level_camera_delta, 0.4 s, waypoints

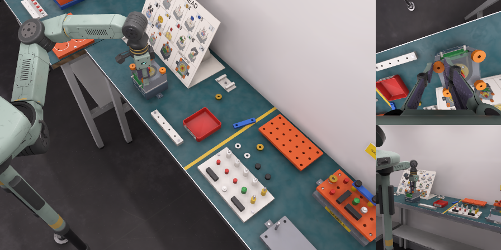R -187 1025 899, 0 100 -1, -33 1 94, 23. Base. Camera 1144, -2 83 56, 100 3 0

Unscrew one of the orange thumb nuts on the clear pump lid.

R499500500500477500491 B500500500
